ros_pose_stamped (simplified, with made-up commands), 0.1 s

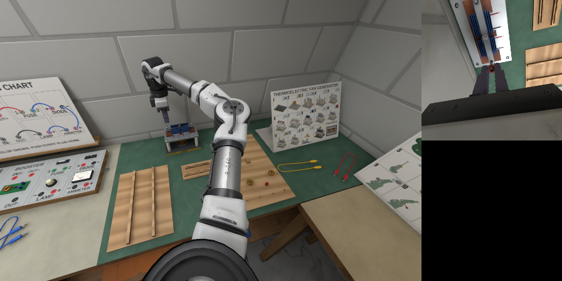R 858 100 172, 0 0 -100, -99 -13 0, 13. Base. Camera 252 -12 590, 72 -11 -69, -15 -99 0
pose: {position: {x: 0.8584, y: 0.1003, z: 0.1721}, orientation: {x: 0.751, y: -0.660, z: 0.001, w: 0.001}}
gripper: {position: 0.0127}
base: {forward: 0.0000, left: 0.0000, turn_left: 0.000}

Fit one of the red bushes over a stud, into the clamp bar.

pose: {position: {x: 0.8596, y: 0.1065, z: 0.1603}, orientation: {x: 0.751, y: -0.660, z: 0.002, w: 0.000}}
gripper: {position: 0.0066}
